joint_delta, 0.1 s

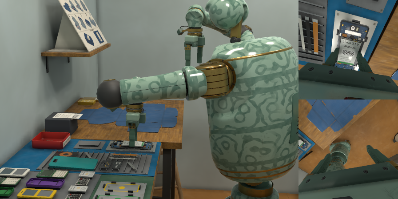R joints 132 61 -88 120 -113 135 -167, 394 -267 292, 0 0 -100, 0 -100 0, 110. L joints 93 38 -95 114 110 -103 136, 449 148 26, 1 4 -100, 44 -90 -3, 55. Torso joints 242. Base. Camera -394 1418 548, 51 -83 -23, -85 -52 1

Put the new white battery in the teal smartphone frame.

R500501500500500500499500 L487513513501493519478495 B500500500
